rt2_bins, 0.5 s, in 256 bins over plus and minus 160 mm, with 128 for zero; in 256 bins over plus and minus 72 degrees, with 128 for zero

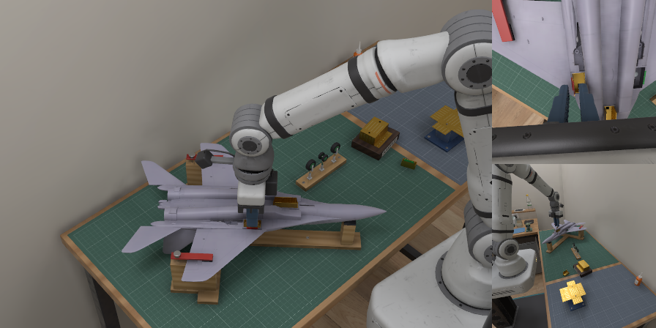R 361 336 135, -1 0 -100, 79 -62 0, 13. Camera -315 817 1131, 57 -40 -72, -57 -82 0

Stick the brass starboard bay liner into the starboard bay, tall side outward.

0 130 86 151 127 128 92 225
